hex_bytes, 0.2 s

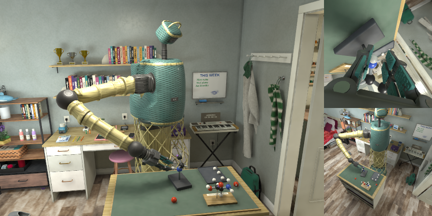R 26 654 1197, 78 58 25, 22 -63 75, 30. Camera 769, 0 25 97, 100 1 0

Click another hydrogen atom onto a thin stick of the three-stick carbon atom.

7518C06BD8899247BCBC0
